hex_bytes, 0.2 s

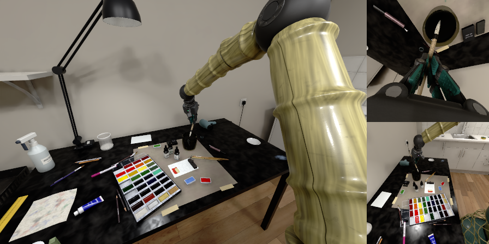R 67 353 805, 20 88 42, -91 0 42, 10. Base. Camera 561, 0 42 91, 100 0 0

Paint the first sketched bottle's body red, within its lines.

95D6E86D97C885478AFFA800800800
